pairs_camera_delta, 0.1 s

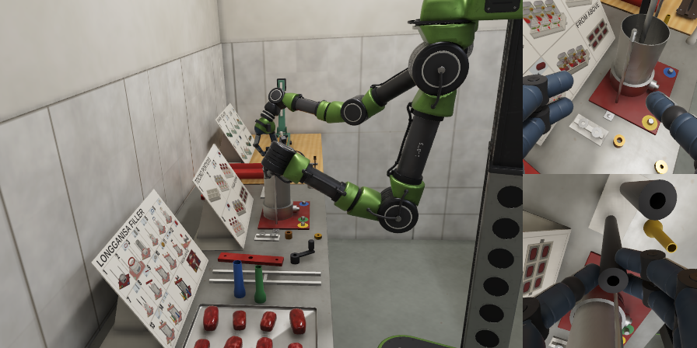R 21 -93 1822, 5 93 35, 92 -18 36, 11, tips 0 -14 145, 12 13 146, -12 14 146. L 59 -11 1387, -24 20 95, 95 -16 28, 57, tips 0 38 146, 12 -36 147, -12 -37 146. Base. Camera 1567, -5 -93 -36

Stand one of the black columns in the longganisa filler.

R: position x=+1 y=-5 z=-2 grip=-11 thumb thumb_x=+0 thumb_y=+14 thumb_z=-6 index index_x=+0 index_y=-12 index_z=-5 middle middle_x=+0 middle_y=-11 middle_z=-4 | L: position x=+0 y=+0 z=+0 grip=+1 thumb thumb_x=+0 thumb_y=+0 thumb_z=+0 index index_x=+0 index_y=+0 index_z=+0 middle middle_x=+0 middle_y=+0 middle_z=+0 | base forward=+0 left=+0 turn_left=+0.0
